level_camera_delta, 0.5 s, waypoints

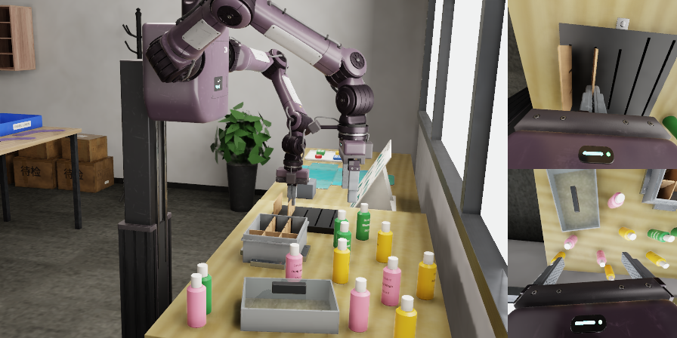R 226 329 1227, 0 100 0, 5 0 100, 110. L 145 554 1887, 0 100 1, 97 0 -24, 2. Base. Camera 624, 0 23 97, 100 -2 0

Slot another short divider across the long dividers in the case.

R500500500 L497446489499518500498 B500500500
